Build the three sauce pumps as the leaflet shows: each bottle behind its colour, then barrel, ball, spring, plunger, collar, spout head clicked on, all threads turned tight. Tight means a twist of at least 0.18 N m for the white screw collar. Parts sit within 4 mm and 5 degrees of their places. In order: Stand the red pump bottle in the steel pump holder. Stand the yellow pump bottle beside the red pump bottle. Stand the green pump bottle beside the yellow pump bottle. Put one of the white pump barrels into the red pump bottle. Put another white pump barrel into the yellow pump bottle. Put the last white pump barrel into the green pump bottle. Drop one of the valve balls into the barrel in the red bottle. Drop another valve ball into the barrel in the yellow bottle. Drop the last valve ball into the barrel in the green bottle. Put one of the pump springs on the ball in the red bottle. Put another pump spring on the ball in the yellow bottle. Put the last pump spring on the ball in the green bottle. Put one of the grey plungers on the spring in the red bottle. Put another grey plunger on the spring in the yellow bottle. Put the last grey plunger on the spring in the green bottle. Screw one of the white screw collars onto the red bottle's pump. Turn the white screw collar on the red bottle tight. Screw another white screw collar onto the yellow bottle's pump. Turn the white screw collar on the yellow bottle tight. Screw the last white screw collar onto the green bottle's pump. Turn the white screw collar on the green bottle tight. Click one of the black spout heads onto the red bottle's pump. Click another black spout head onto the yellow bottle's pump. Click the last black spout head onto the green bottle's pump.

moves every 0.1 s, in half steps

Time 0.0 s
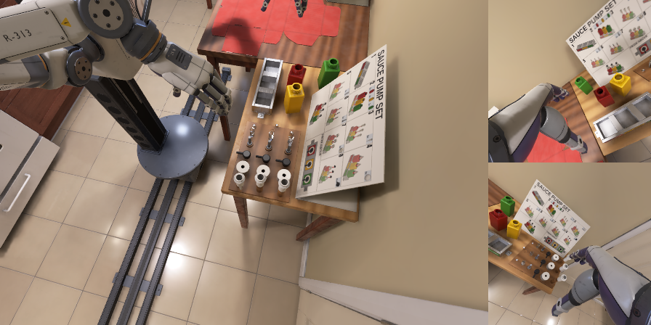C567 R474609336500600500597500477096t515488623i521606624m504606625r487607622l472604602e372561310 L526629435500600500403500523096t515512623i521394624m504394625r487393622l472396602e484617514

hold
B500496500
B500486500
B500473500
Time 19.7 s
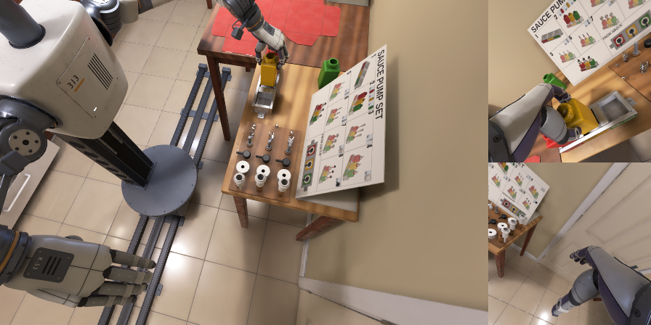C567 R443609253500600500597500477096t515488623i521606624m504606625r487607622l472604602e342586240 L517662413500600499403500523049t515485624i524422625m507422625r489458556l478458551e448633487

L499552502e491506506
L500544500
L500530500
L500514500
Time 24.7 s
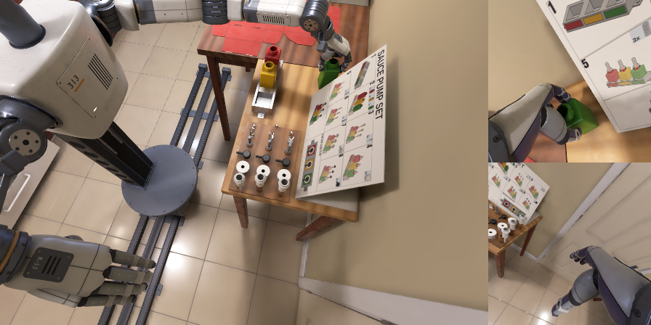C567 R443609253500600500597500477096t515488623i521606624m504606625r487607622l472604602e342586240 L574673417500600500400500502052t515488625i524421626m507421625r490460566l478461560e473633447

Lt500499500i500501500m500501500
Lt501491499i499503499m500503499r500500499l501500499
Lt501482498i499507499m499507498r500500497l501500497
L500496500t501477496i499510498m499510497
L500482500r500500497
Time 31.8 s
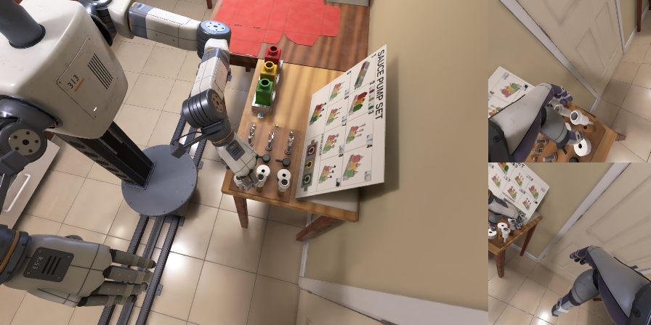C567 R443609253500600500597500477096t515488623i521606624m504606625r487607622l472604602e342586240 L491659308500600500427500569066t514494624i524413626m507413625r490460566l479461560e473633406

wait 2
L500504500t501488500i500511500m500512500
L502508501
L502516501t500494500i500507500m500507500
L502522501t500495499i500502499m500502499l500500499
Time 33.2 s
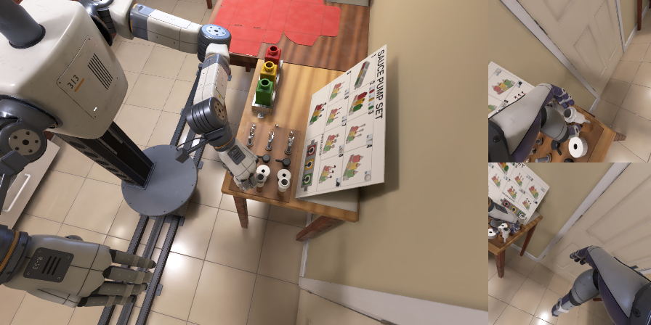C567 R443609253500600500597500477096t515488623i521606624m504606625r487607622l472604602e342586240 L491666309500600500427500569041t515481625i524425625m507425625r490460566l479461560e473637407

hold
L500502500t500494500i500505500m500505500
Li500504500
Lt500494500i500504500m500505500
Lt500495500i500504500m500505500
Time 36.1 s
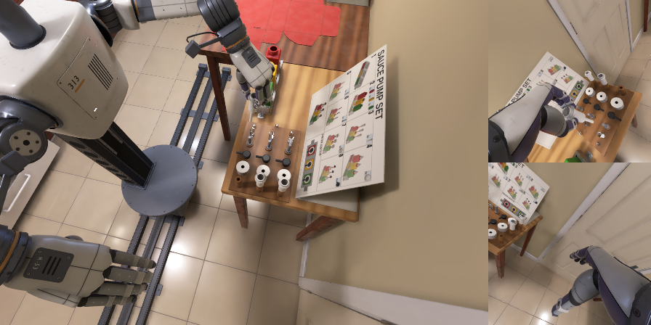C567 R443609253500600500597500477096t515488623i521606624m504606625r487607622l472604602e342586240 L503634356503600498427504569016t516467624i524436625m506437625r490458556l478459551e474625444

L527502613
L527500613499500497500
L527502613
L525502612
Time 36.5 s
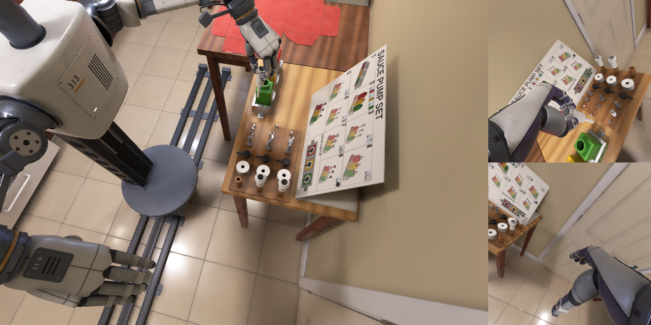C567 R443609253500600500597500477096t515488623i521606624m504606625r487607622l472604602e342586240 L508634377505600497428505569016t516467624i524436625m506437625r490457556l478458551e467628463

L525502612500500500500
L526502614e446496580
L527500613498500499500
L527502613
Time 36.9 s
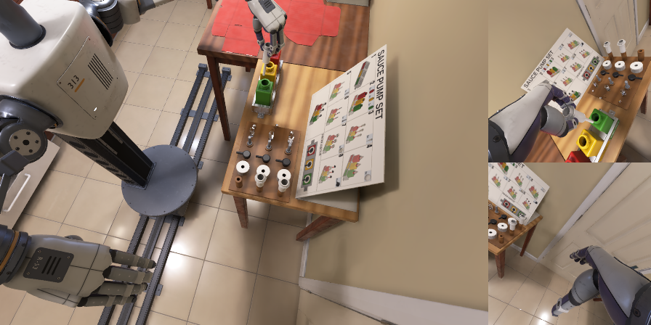C567 R443609253500600500597500477096t515488623i521606624m504606625r487607622l472604602e342586240 L514634402505600496428506569016t516467624i524436625m506437625r490457556l478458551e457628479

L527502613
L525502612
L526500610498500499500
L523504601
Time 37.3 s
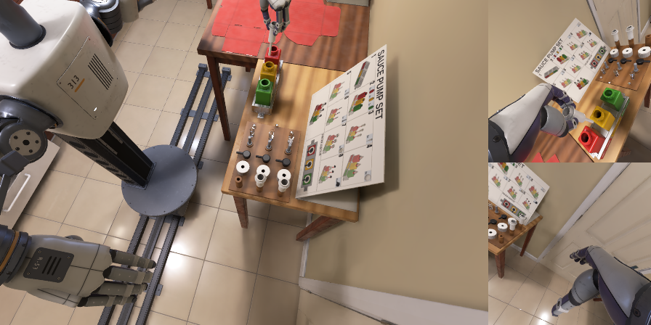C567 R443609253500600500597500477096t515488623i521606624m504606625r487607622l472604602e342586240 L519634425505600495428507569016t516467624i524436625m506437625r490457556l478458551e447628489

L518510576499500497500
L511514545
L504510519
L501504506
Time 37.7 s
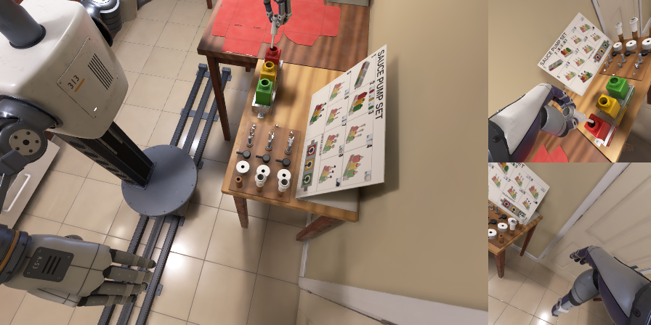C567 R443609253500600500597500477096t515488623i521606624m504606625r487607622l472604602e342586240 L521636433506600495428508569016t516467624i524436625m506437625r490457556l478458551e442628493

hold
hold
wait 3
L499502497507500493500
L498506496511500486500
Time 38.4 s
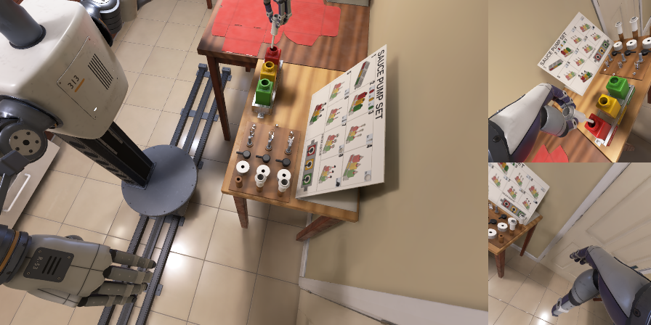C567 R443609253500600500597500477096t515488623i521606624m504606625r487607622l472604602e342586240 L521637433507600495428508569016t516467624i524436625m506437625r490457556l478458551e441628493

L498506496509500489500
L498504499
L500514500t499488496i499507497
L502528501
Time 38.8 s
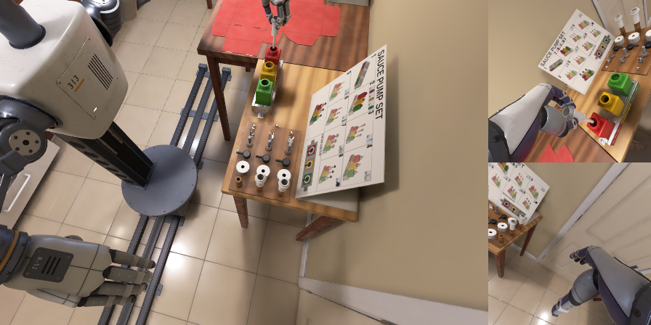C567 R443609253500600500597500477096t515488623i521606624m504606625r487607622l472604602e342586240 L521638433513599501428509569015t515468624i524437625m506438625r490457556l478458551e440628494

L500548500
L500558500
L500558500
L500550500
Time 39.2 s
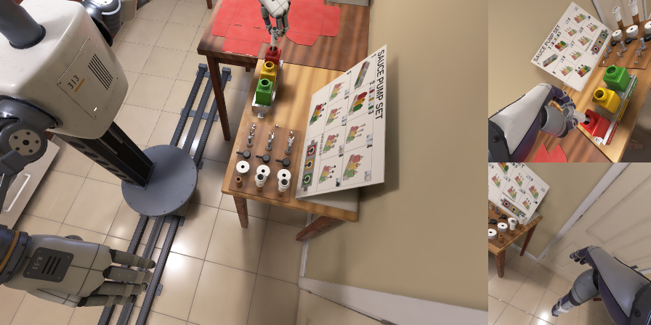C567 R443609253500600500597500477096t515488623i521606624m504606625r487607622l472604602e342586240 L521647433513599501428509569015t514468624i524437624m506438625r490457556l478458551e437630496

L500546500
L500544500t501487496i499505499
L500538500
L500532500e492498505
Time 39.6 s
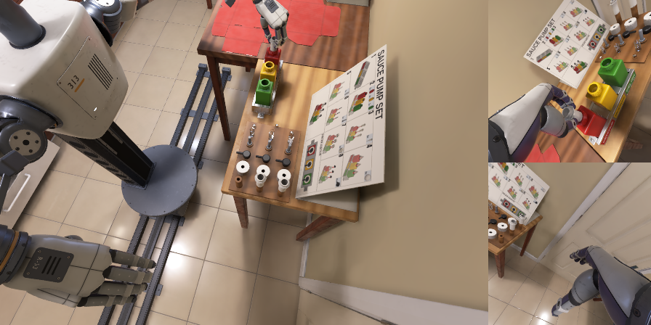C567 R443609253500600500597500477096t515488623i521606624m504606625r487607622l472604602e342586240 L521657433513599501428509569016t515468624i524437625m506438625r490457556l478458551e435632497

L500520500
hold
hold
hold
Lt501494498i499503499m500504498
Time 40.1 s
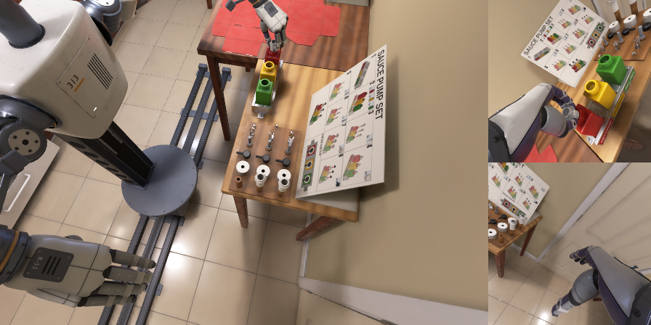C567 R443609253500600500597500477096t515488623i521606624m504606625r487607622l472604602e342586240 L521660433513599501428509569016t515468624i524437625m506438625r490457556l478458551e434631497

Lt499500500i500501500m500501500
Lt500502500i500498500m500498500
Lt500504500i500495500m500495500
Lt500511500i500488500m500488500r500501502l500501501
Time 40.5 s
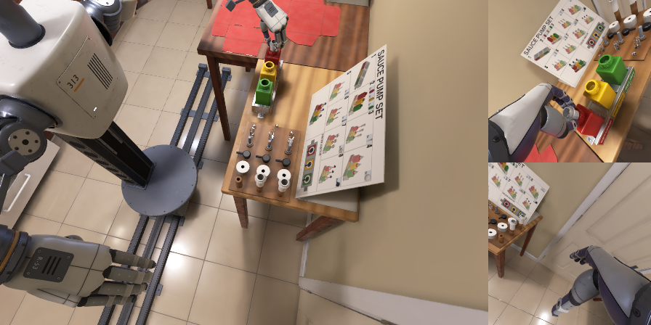C567 R443609253500600500597500477096t515488623i521606624m504606625r487607622l472604602e342586240 L521660433513599501428509569019t515470624i524436625m506436625r490457556l478458551e434631497

Lt500512500i500488500m500488500r500502504l500500503
Lt500509500i500494500m500493500r500501503l500501503
Lt500503500r500501506l501502506
Lr500501505
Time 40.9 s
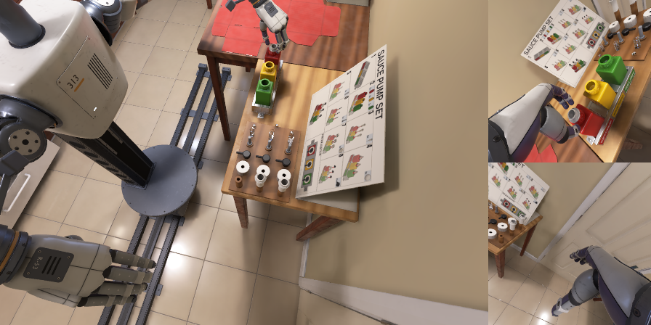C567 R443609253500600500597500477096t515488623i521606624m504606625r487607622l472604602e342586240 L521660433513599501428509569042t515481624i524424625m506425625r490459559l478459554e434631497

Ll500500503
L500502500r500500502l500500502
L500504500r500500502
L500506500
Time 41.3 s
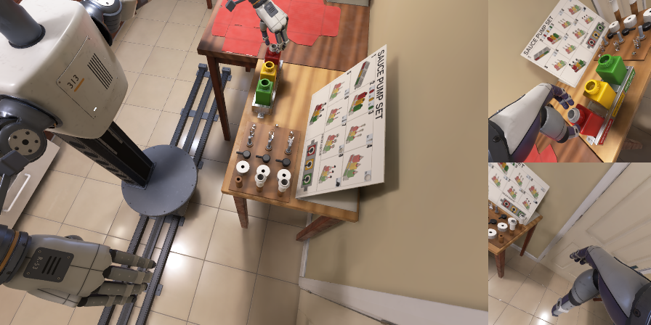C567 R443609253500600500597500477096t515488623i521606624m504606625r487607622l472604602e342586240 L521660433513599501428509569041t515481624i524425625m506425625r490460565l478461559e434631498

L499506502l501500501
L499496502
L500478500
L500456496
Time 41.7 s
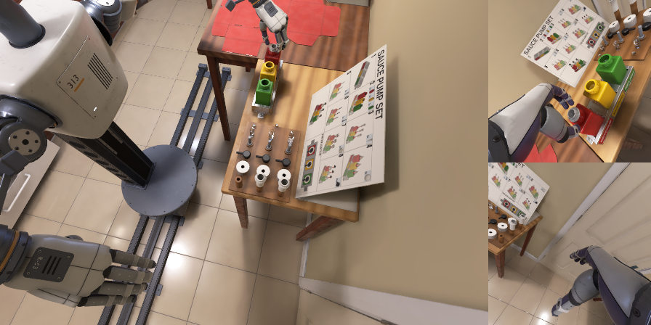C567 R443609253500600500597500477096t515488623i521606624m504606625r487607622l472604602e342586240 L521659433513599501428509569041t515481624i524425625m506425625r490460566l479461559e434631498

L501436491499498502500
L501442472501494503500
L501464439501494503500
L502492408501494503500
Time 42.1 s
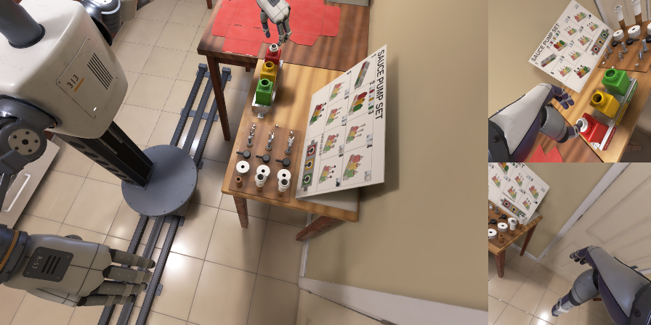C567 R443609253500600500597500477096t515488623i521606624m504606625r487607622l472604602e342586240 L521649427512599501426508567041t514481624i524425625m506425625r490460566l479461559e441631494

L503504392498494503500
L505508386498494503500
L503508385501494503500e565514433
L503508385501494503500e563506429
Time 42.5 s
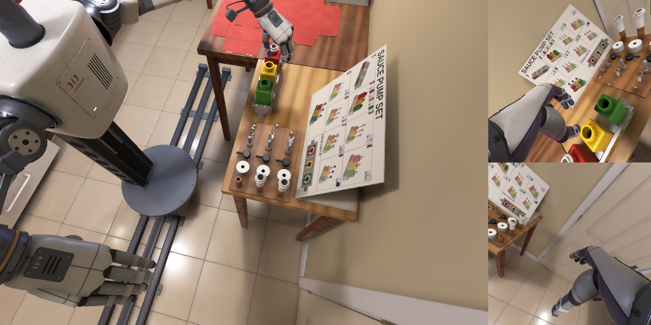C567 R443609253500600500597500477096t515488623i521606624m504606625r487607622l472604602e342586240 L522650405509600501423506564041t515481624i524425625m506425625r490460566l479461559e453635481

L503508385499494502500e559508424
L503508385499494502500
L502508387499494502500
L502508387498494503500
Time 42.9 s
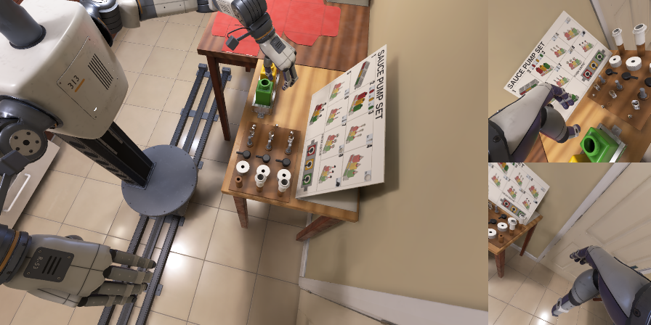C567 R443609253500600500597500477096t515488623i521606624m504606625r487607622l472604602e342586240 L522652381507600501421505560041t515481624i524425625m506425625r490460566l479461559e465637464

L502508387498494503500
L503508388501494503500
L503508385501494503500
L503508385499494502500
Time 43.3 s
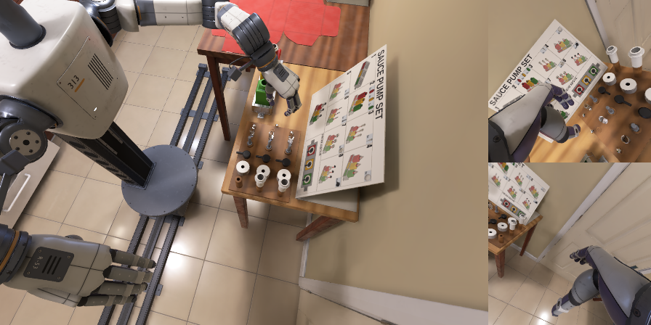C567 R443609253500600500597500477096t515488623i521606624m504606625r487607622l472604602e342586240 L522653358504600501418503557041t515481624i524425625m506425625r490460566l479461559e473637444

L502508387499494502500
L502508387499494502500e512484401
L503508385499494502500
L503508385499492502500
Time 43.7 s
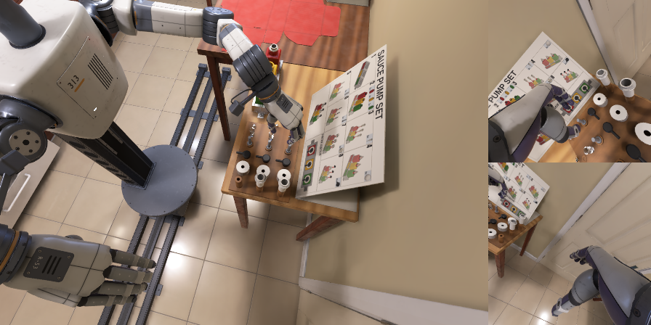C567 R443609253500600500597500477096t515488623i521606624m504606625r487607622l472604602e342586240 L523655335502600500416502554041t515481624i524425625m506425625r490460566l479461559e475634423

L502508387499492502500
L502508390499494502500
L502508394499494502500e479464396
L502512413e481456416
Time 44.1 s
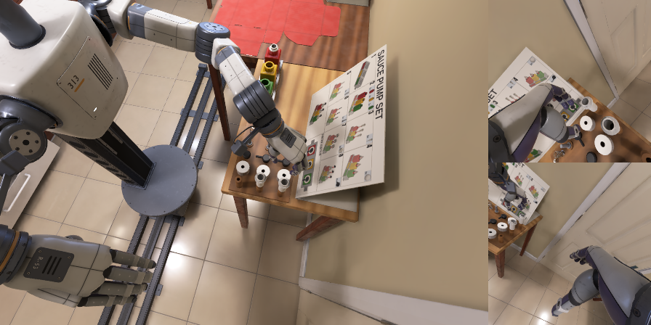C567 R443609253500600500597500477096t515488623i521606624m504606625r487607622l472604602e342586240 L523657312500600500413500549041t515481624i524425625m506425625r490460566l479461559e472629400

L502514442500496500500e484460447
L502514471e491480470
Le497494491
hold
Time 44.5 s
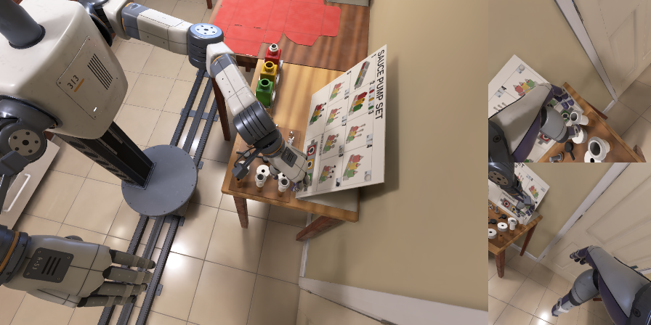C567 R443609253500600500597500477096t515488623i521606624m504606625r487607622l472604602e342586240 L523659304500600501412499548041t515481624i524425625m506425625r490460566l479461559e470624392

hold
hold
hold
hold
hold
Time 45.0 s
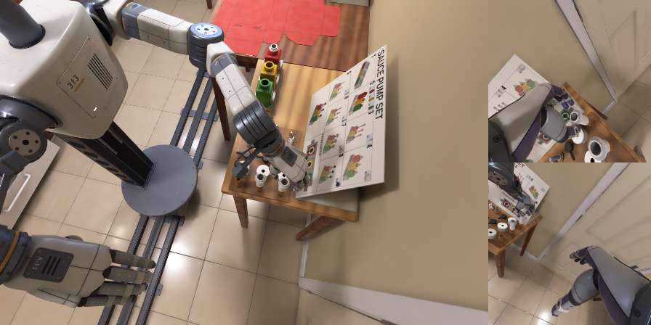C567 R443609253500600500597500477096t515488623i521606624m504606625r487607622l472604602e342586240 L523659304500600500412500548041t515481624i524425625m506425625r490460566l479461559e470624392

L500514500e501498506
L499528502e503498509
L499534502e505496508
L499530502e502496511
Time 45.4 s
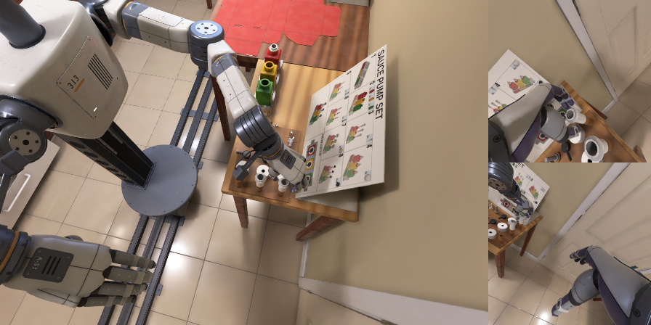C567 R443609253500600500597500477096t515488623i521606624m504606625r487607622l472604602e342586240 L523664304500600501412500548041t515481624i524425625m506425625r490460566l479461559e470624393

L498520499498500499500e503496507
hold
hold
hold
Lt500495500i500504500m500505500
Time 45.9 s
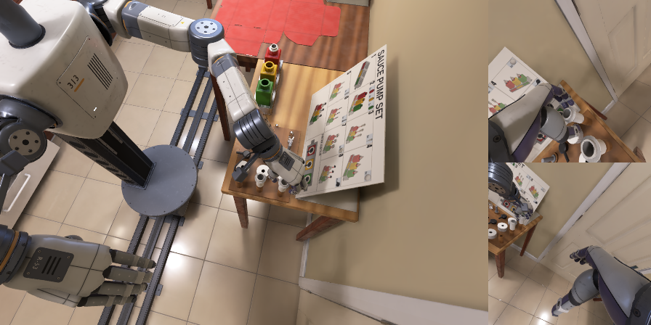C567 R443609253500600500597500477096t515488623i521606624m504606625r487607622l472604602e342586240 L523666304500600500412500548041t515481624i524425625m506425625r490460566l479461559e471623394

L502502501
Lm500505500e501492503
Lt500496500i500504500m500505500
Lt500496500m500505500
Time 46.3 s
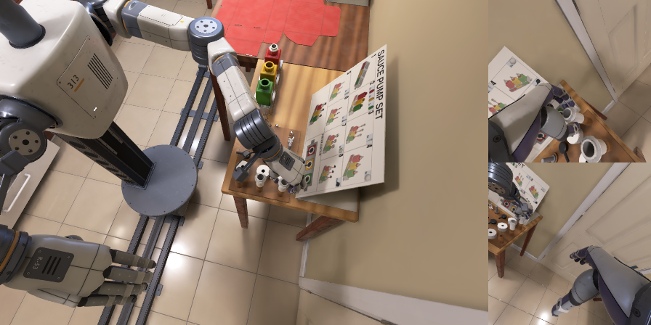C567 R443609253500600500597500477096t515488623i521606624m504606625r487607622l472604602e342586240 L523666304500600500412500548032t515476624i524429625m506430625r490460566l479461559e471622394

Li500503500m500505500
Lt500496500i500504500m500505500
Lt500496500m500505500
Lt500496500i500504500m500505500
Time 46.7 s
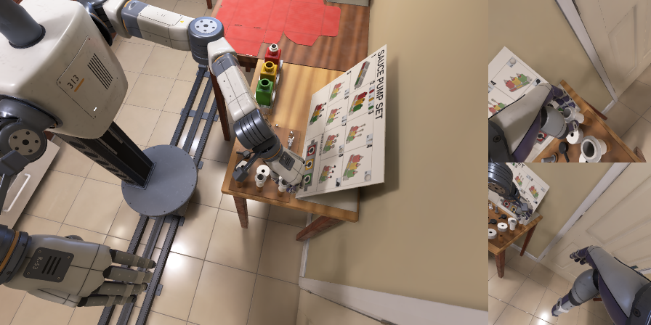C567 R443609253500600500597500477096t515488623i521606624m504606625r487607622l472604602e342586240 L523666304500600500412500548021t515472624i524434625m506437626r490460566l479461559e471622394

Lt500501500i500504501m500501500
Lt500501500
L500498500i500504500m500500499
L500484500i500507500
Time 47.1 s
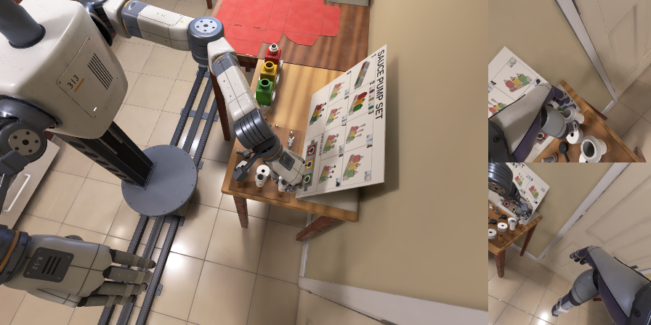C567 R443609253500600500597500477096t515488623i521606624m504606625r487607622l472604602e342586240 L523666304500600500412500548020t515473625i524438626m506438626r490460566l479461559e471622394

L500462500i500505500e501472498
L498428499t501493498i500503499m500503499e498454499
L500400500t501487497i499504498m500505499r500500497l500500498e495434497
L499384502t502484496i499505497m500506498e492426490
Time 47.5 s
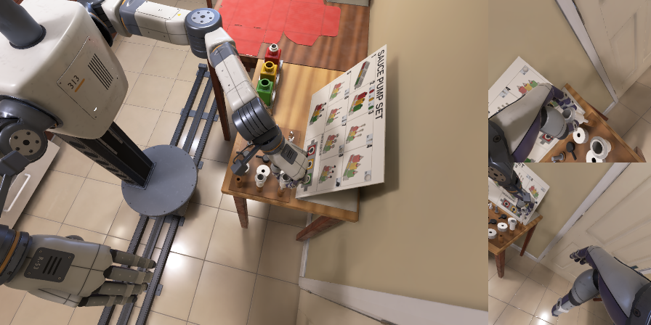C567 R443609253500600500597500477096t515488623i521606624m504606625r487607622l472604602e342586240 L523654304500600500412500548017t515471624i524440626m506439625r490460565l479461559e471614394

L499386509t501488497m500505498r500500497l501500497e491428499
L496410536501500498500t501491498r500500497l501500497e504448531
L497434567r500500497e518466569
L496466598t501491498r500500497l500500498e526486607
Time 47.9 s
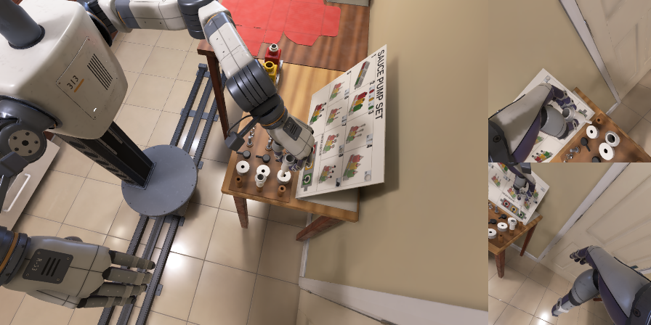C567 R443609253500600500597500477096t515488623i521606624m504606625r487607622l472604602e342586240 L522636309502600500412501548016t515470624i524440625m506439625r490460562l479460556e471603400

L494488615498500499500t501489497i498507498m500506498r500500497l500500498e527498624
L493502622t501487497l500500498e520516632
L493504622t501487496m500507497r500499497l500499498
L492504619500500500500l500499498
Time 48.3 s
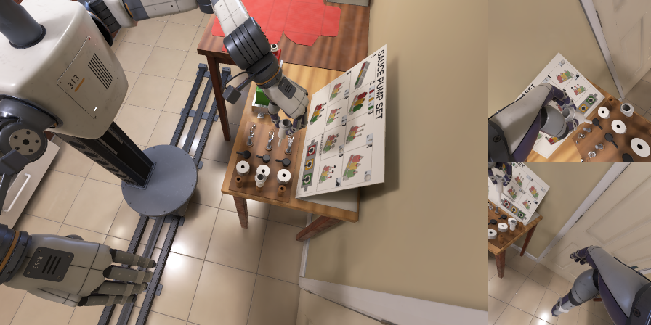C567 R443609253500600500597500477096t515488623i521606624m504606625r487607622l472604602e342586240 L521633335503600499412503548016t515470624i524440625m507439625r490460558l479460553e475604425

L492504619i499508497m499507497
L494504620
L493504622501500498500r499499499l500499499
L492504619e468510608
